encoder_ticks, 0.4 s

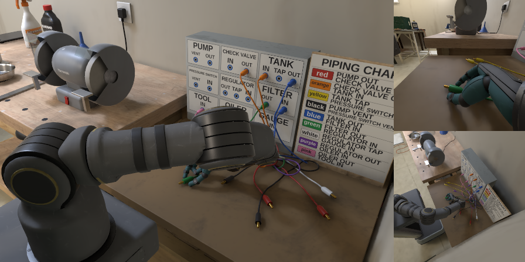R joints 56 78 50 82 -5 75 -69, 397 -1 10, -63 34 -70, 39 92 10, 12, tips 16 22 104, 13 57 105, 6 37 62. Torso joints 543. Base. Camera -118 -407 550, 69 51 -51, 59 -81 -1
2684,2934,2615,2986,1990,2898,1263,12,16,22,104,13,57,105,6,37,62,543,0,0,2048

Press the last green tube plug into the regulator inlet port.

2684,2937,2614,2986,1990,2896,1261,6,12,26,104,13,51,105,6,37,62,543,0,0,2048
